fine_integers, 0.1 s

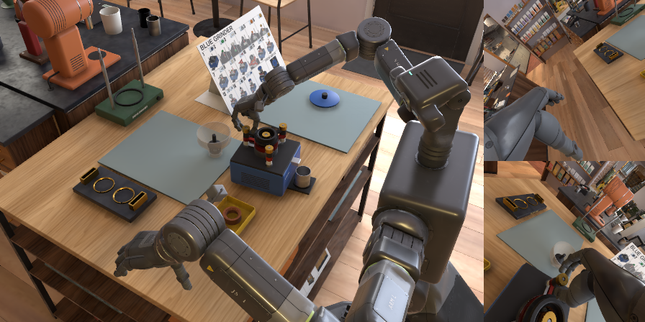R 559 -209 186, -1 -1 -100, 100 0 -1, 29, tips 15 25 124, 24 69 125, 6 69 125, -10 39 64, -22 39 57. L 398 487 409, 0 0 -100, -100 0 0, 96, tips 15 12 123, 21 -106 124, 4 -106 125, -13 -107 122, -28 -104 102. Base. Camera 27 858 1142, 34 -65 -68, -90 -44 -2
55907,-20924,18563,22191,22215,-206,2867,1456,2485,12437,2381,6851,12508,584,6854,12490,-961,3948,6354,-2183,3931,5654,39776,48707,40852,-22196,22214,-19,9600,1504,1197,12309,2112,-10564,12424,401,-10618,12530,-1256,-10691,12154,-2816,-10436,10223,0,0,0

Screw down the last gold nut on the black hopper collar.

56030,-21005,18601,17670,25984,-36,2868,1541,2486,12438,2380,6822,12506,582,6802,12491,-961,3948,6554,-2070,3903,5796,39810,48691,40850,-22199,22211,-2,9600,1503,1195,12310,2112,-10563,12425,401,-10616,12531,-1257,-10692,12153,-2817,-10435,10224,0,-9,-2
